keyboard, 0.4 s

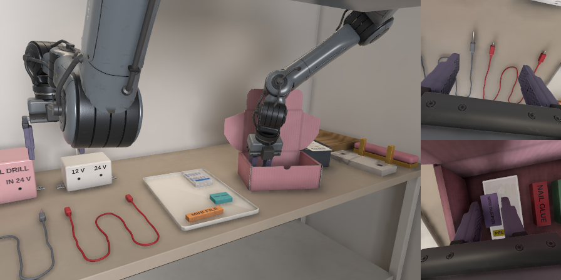R 160 339 935, -5 91 42, 99 -1 14, 33. L -351 225 705, 0 100 0, 86 0 51, 94. Base. Camera 380, 1 26 97, 100 -3 0

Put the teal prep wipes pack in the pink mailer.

R> r14 j1 z7
